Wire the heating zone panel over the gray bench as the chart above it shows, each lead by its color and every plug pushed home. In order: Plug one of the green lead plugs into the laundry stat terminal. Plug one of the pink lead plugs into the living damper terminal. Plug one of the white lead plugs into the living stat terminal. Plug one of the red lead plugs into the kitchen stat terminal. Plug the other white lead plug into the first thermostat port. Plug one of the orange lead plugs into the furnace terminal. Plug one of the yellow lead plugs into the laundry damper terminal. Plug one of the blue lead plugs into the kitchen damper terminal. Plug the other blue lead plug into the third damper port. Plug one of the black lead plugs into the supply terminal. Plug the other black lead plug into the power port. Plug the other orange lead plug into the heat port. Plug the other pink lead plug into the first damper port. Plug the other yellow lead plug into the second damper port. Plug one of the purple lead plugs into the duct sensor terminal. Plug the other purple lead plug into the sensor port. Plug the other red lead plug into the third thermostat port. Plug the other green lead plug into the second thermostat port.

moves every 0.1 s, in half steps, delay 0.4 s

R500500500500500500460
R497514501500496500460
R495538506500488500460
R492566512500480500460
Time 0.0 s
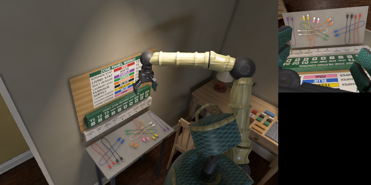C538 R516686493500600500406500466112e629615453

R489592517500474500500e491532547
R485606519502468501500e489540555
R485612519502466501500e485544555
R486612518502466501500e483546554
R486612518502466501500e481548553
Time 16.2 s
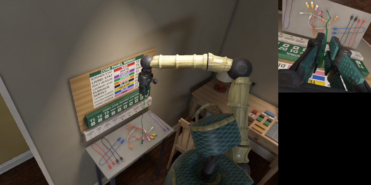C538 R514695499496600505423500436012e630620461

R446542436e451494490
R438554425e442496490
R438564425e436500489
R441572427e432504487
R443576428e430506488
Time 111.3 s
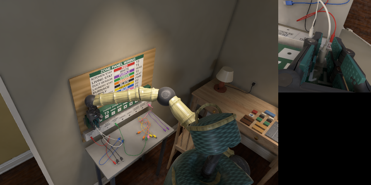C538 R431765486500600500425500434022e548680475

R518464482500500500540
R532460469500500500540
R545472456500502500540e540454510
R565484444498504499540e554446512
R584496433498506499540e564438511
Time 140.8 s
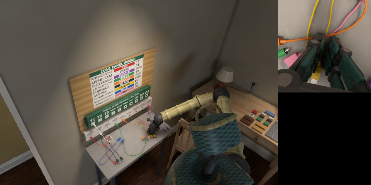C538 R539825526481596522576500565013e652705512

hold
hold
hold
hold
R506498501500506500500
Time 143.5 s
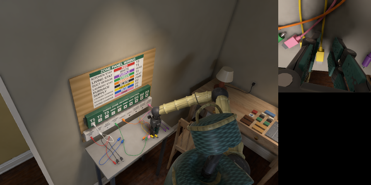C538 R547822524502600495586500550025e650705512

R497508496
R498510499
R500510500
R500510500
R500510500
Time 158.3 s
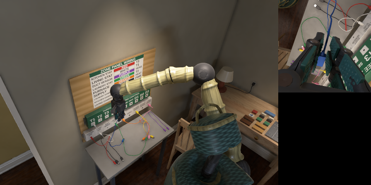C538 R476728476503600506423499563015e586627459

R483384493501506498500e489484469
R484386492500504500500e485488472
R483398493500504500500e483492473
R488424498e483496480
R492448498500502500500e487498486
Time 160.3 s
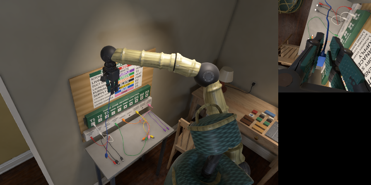C538 R468670473504600505428499569015e583619444

hold
hold
hold
hold
hold
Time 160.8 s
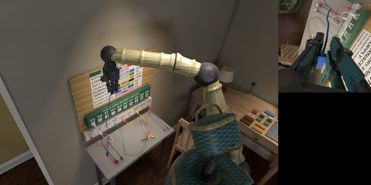C538 R468670473504600505428499569015e583619444

hold
hold
hold
hold
hold
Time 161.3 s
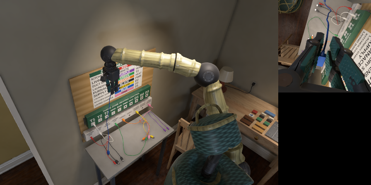C538 R468670473504600505428499569015e583619444

hold
hold
hold
hold
hold
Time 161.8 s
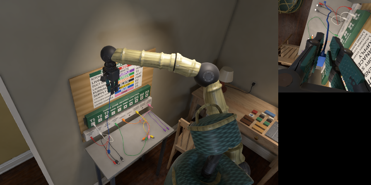C538 R468670473504600505428499569015e583619444

hold
hold
hold
hold
hold
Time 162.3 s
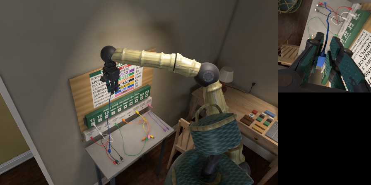C538 R468670473504600505428499569015e583619444

hold
hold
hold
hold
hold
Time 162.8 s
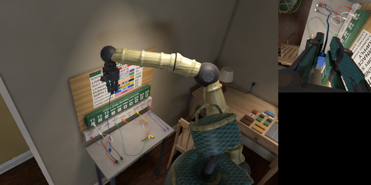C538 R468670473504600505428499569015e583619444

hold
hold
hold
hold
hold
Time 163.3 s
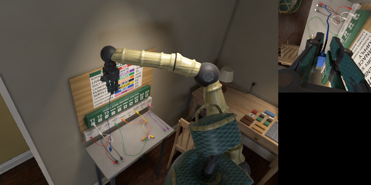C538 R468670473504600505428499569015e583619444

hold
hold
hold
R516502508
R534508518
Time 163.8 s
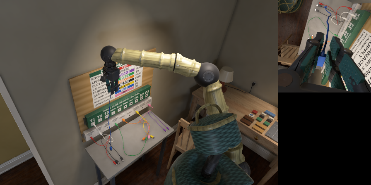C538 R468670473504600505428499569015e583619444

R547514527
R552520534e546496524
R552528538e548500529
R550532542e546500528
R551536545e544502528
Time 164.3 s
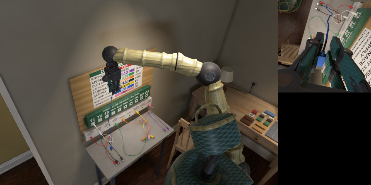C538 R471671475504600505428499569015e586618445

R551538545e544504528
R552542543e543506527
R551542540e543506525
R553542537e544506523
R550540533e541506521
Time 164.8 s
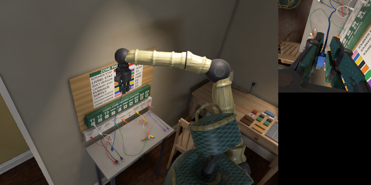C538 R485679485504600505428499569015e600618452

R545538526e535506518
R535536518e528506515
R521534511e517506511
R510530507e506506510
R511528513e506506510
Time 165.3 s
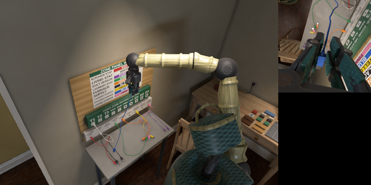C538 R500691496504600505428499569015e612620459

R520530522e513508514
R541534542e528514524
R558540562e542520533
R565554570500492500500e548528538
R566568573501486498500e548536543
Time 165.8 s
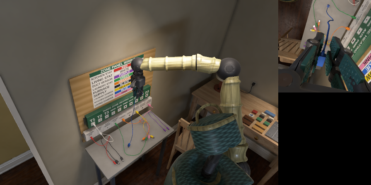C538 R506700500504600505428499569015e617621462

R562572568501480498500e547540545
R561576565500478500500e549542545
R562578564500478500500e547544545
R562580566503476499500e545548544
R557584564503470499500e543552543
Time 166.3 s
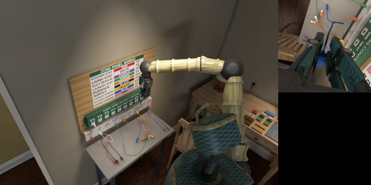C538 R521713516504600505424499565015e628628471

R549588557500462500500e540558544
R540596548500448500500e534566547
R529606540501436498500e529572549
R517610529503426499500e520576549
R502610522502418501500e514580548
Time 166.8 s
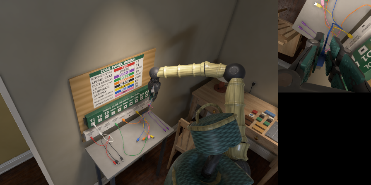C538 R537735534502600506411499545015e640641484

R494612520500416500500e506584546
R488612523500422500500e493584544
R475608535502436501500e476582542
R464598542502454501500e460578538
R458578546502472501500e451566529
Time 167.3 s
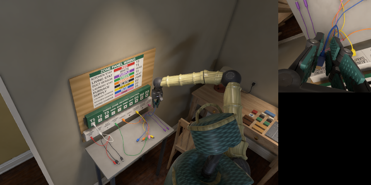C538 R544764544499600506401500484015e647661497

R459556544502486501500e451550520
R465532536e460534513
R472514528e469522508
R483502516502500501500
hold
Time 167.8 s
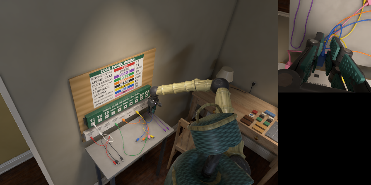C538 R537792554496600504423500437015e639683508

hold
hold
R498500499
hold
hold
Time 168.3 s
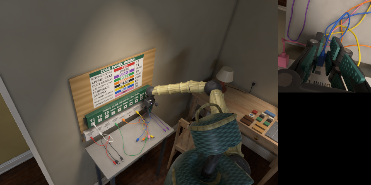C538 R531796561496600505424500435015e632689510

R498500499
hold
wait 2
R494498503505500503500
R489498508506500505500
R489498508504502505500
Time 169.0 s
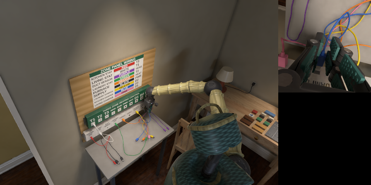C538 R531797561496600505424500435015e632689510

R491498509
R491498509
R491500509
hold
hold
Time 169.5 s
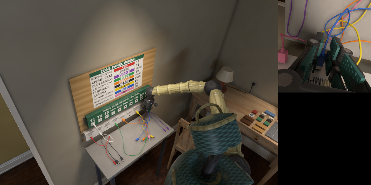C538 R529796562493599508424500435015e632688510

hold
R498498504
R495498509502500501500
R491500513504500502500
R492500512
R493500510
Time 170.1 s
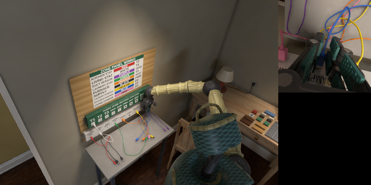C538 R528797563493599508424500435015e630689510

R492500512
hold
hold
R496500507
hold
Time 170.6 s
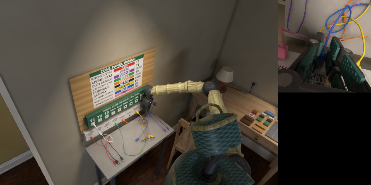C538 R527797565493599508424500435015e629690510

hold
R498500504502500501510
R502500501502500501513
hold
R502494496
R506478489
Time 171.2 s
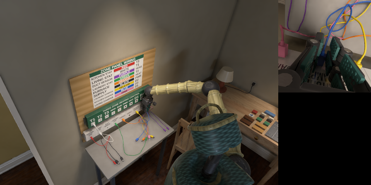C538 R527797565493599509424500435015e628690510

R513464480500500500526
R521460464500496500500e537470490
R529464445500490500500e549468487
R533474420498478499500e556464484
R529482400498466499500e556468484
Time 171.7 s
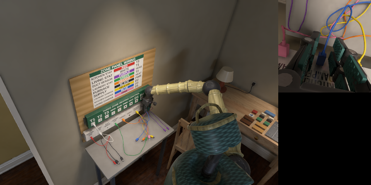C538 R527795565492599509424500435028e630688510

R508500394497444496500e535492493
R483518399498424495500e509514505
R461534414497416494500e482530513
R449540429497414494500e462536516
R446540434497414496500e453540516
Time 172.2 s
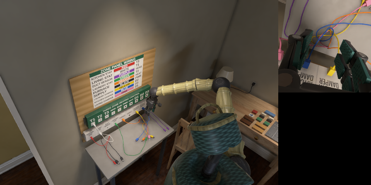C538 R535787547491599508435500424054e643679506

R446540436499414497500e447540515
R447542437500414496500e443540513
R448544439502416496500e444540512
R456558450501426498500e447544511
R467566463501440498500e452546509
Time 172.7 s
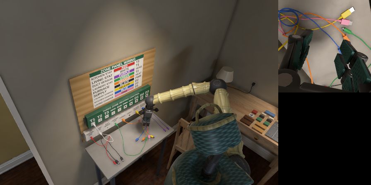C538 R525795524492600500507501400054e637685509

R483562480501462498500e469540507
R495548493500480500500
R500526500
hold
hold
